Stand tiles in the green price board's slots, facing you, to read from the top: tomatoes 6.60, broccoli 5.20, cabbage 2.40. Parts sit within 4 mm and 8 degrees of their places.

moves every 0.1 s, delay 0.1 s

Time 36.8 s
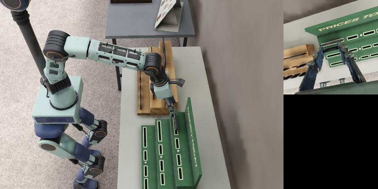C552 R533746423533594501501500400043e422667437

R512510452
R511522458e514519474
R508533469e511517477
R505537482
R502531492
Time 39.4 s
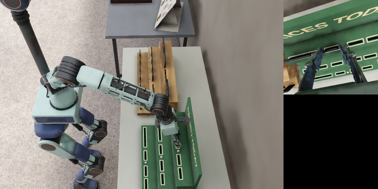C552 R538775400533594500501500400050e434681419

R500496500
R500488500
R499476501
R498464504
R494461515
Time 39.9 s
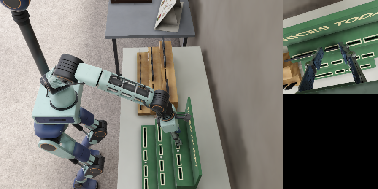C552 R538767400533594500501500400050e432680420

R489467529
R485481540e482481521
R482497545
R481508547
R482514547
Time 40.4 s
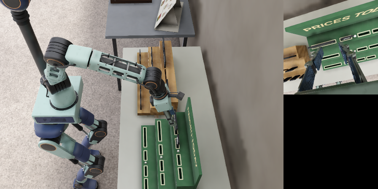C552 R530756419533594500501500400050e424670431

R482517546
R481518546
R481518547
R482518546
R482518547500499501503
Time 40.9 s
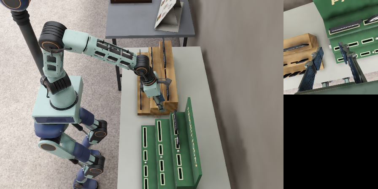C552 R520766445533594500501500400050e417663445

R482517546
R482518546
R482518546501500500500
R482518546
R482517545
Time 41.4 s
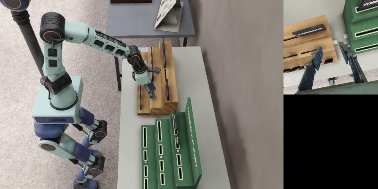C552 R510776470533594500501499400053e415661455

R482518546e507501507
R482518546
R482518545
R482519546
R483521544
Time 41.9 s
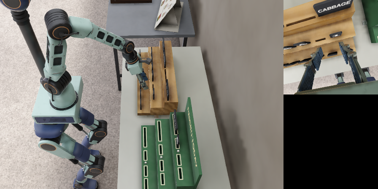C552 R501785495533594500502499400053e419661461

R485522538
R488521530
R493517518
R497511507
R499504502
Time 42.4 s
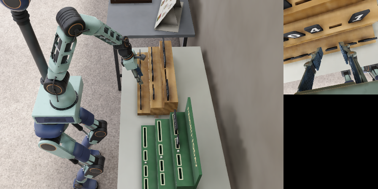C552 R494796511533594500502499400053e429665469

hold
hold
R500500500
R500504500
R500512500
R500518500
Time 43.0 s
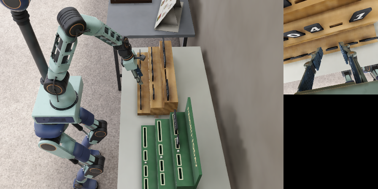C552 R494797511533594500501500400053e430665469

R500520499
R500520500501500500500
R500518500
R500512500500500500484
R500505500
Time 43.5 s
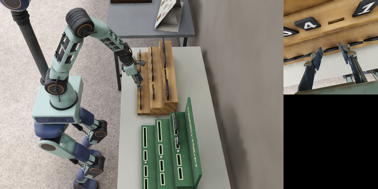C552 R494807511533595501502500400053e437669474

R500502500
hold
hold
hold
R500500499500500500493
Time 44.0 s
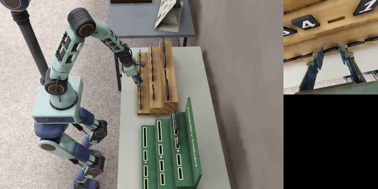C552 R494809511533594501501500400043e438670475

R500500499500500500504
R500500500
hold
hold
hold
R500492500
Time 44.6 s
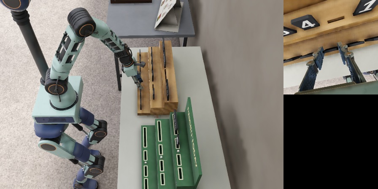C552 R494809511533594501501500400043e438670475

R500482500
R500469498
R502459495e473486480
R504454490
R506454483
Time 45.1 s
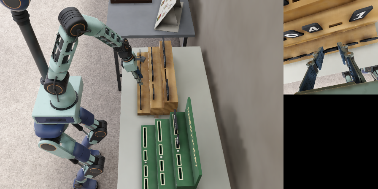C552 R495796511533594501501500400043e429665469

R508458475
R511462466
R514470460
R516476456
R516482453
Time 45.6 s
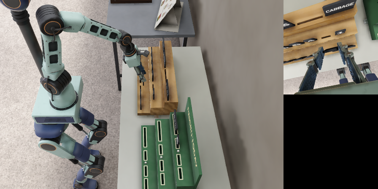C552 R500774495533594501501501400043e410659464

R516485451
R517486451499500500500
R517487452
R516487452
R516487451
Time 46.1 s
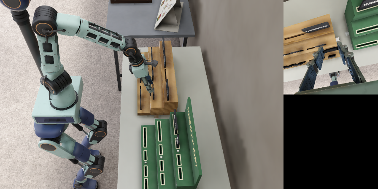C552 R509765469532595501502501400043e408659462

R516487451
R517487452
R517486451e511505477
R516487451
R516487451
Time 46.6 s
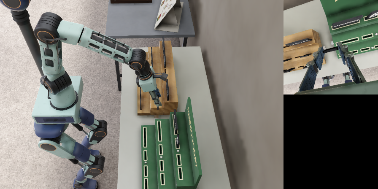C552 R517758442532595501502501400043e413661452

R517487453
R517487452
R516487451
R517486451
R517487451
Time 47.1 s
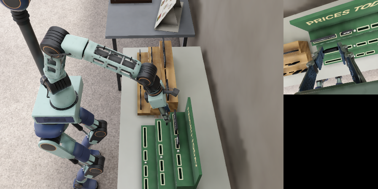C552 R526751415532595501502501400043e421666438

R517491451
R517496450
R516508453
R515520458
R511532470e512522478
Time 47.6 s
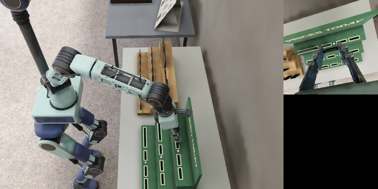C552 R535748389532595501502501400043e433678424

R507537482
R503530492
R501520498
R499509500
R499502500
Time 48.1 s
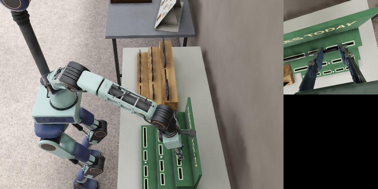C552 R539764379532595501502500400043e437686416

hold
hold
R501506500
R501511500
R500514500501500499500
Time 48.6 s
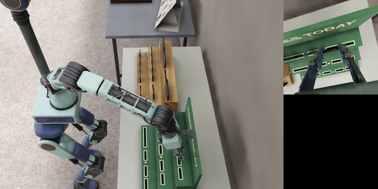C552 R538765379532595501502500400043e437686416

R500513500
R500512501
R500512501
R500512500
R501512499
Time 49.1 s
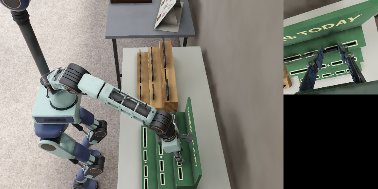C552 R538772379533594501501501400043e437687415

R500505500
hold
hold
hold
R500500500500500500510
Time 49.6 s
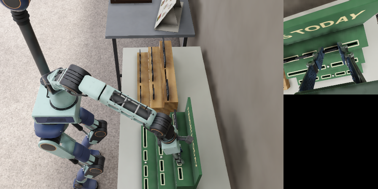C552 R538775379533594501502501400043e438688414

R500500500500500500507
hold
hold
R500496500
R500489500
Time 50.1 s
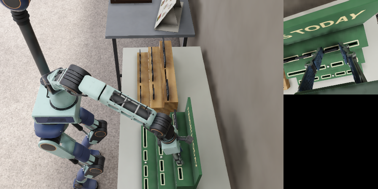C552 R538775379533594501502501400050e438688414

R500477502
R498464505
R493461515
R488467528
R483482539
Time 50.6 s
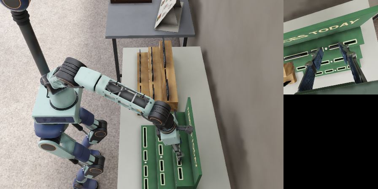C552 R537759384534594501501501400050e435682418

R480498545
R479510546500500501500
R479517546
R480519545
R480519544e485488519
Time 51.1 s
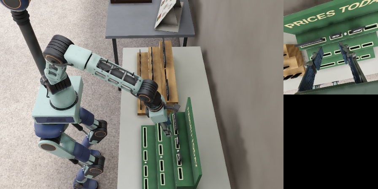C552 R526762408533594501501500400050e424669433

R480519544
R479520544
R480520545500500500503
R481519544
R480519544
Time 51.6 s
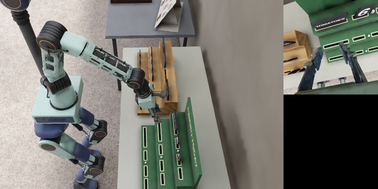C552 R515772432534594500501500400053e416663445

R480519545
R480519545
R480520544
R480520544
R480521545
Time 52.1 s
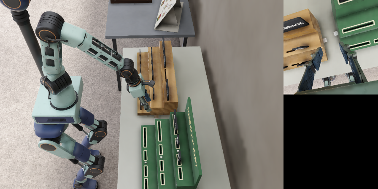C552 R504783457534594500501500400053e413660455

R481522542
R483524538
R487522529
R493518517
R497512508
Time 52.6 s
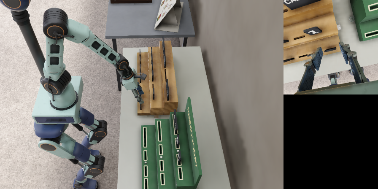C552 R495794476534594500501500400053e417661461

hold
hold
hold
R500507500500499501500
R500515500
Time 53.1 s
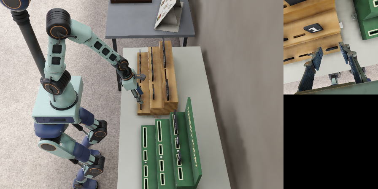C552 R495797477533594500501500400053e419661462

R500519500
R500520500
R500518500
R500514500500500500484
R499509500
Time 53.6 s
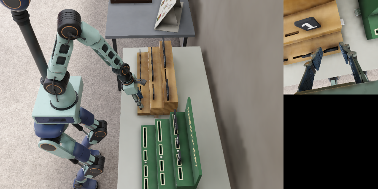C552 R495807477533595501502500400053e428665465

hold
hold
R500501499
R500501499500500500493
R500501499500500500504
hold
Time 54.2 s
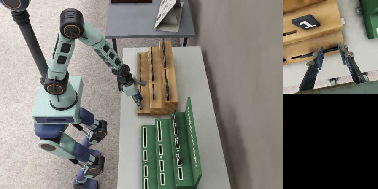C552 R495808477533594501502500400043e430665467

hold
R500493499
R501483498
R503471494
R505463487
R509462477
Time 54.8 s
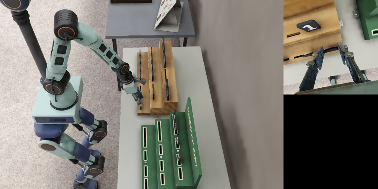C552 R495801476533594500502500400043e424663462

R513465467
R517470459
R518474456
R518477455
R518479454
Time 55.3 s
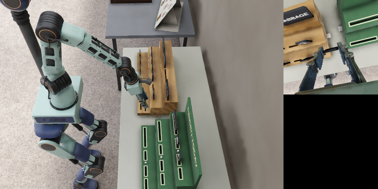C552 R502783458533595502502501400043e412660455

R517480454
R517480455
R518480454
R518480454
R518479453
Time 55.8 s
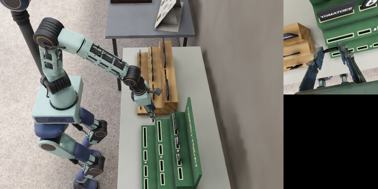C552 R512772433533595502502501400043e414662447

R517480455
R518480454
R518480454
R518480455
R518479455
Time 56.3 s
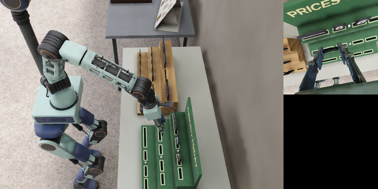C552 R521761408532595502502501400043e420667435

R518480455
R518480455
R518482454
R518487453
R518499454
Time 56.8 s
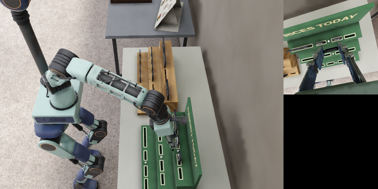C552 R531750383532595502502501400043e430678421

R518512456
R513527468
R508535481499500499500
R504529491
R501519497
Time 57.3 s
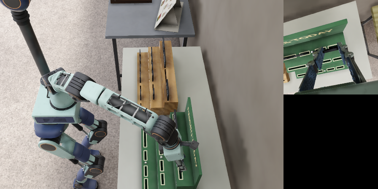C552 R538759364532595502503501400043e442694410

R500509500
hold
hold
hold
R500505501
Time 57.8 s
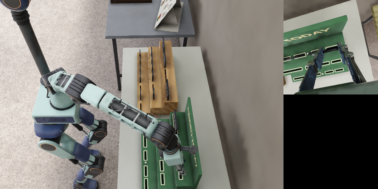C552 R539764363533595501503500400043e442695409

R500511501
R500514501
R500514501
R500513501
R500512500e499504495
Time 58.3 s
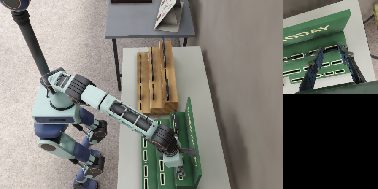C552 R539770363533595501503500400043e441695409

R500511500
R500510500
R500506500
hold
hold
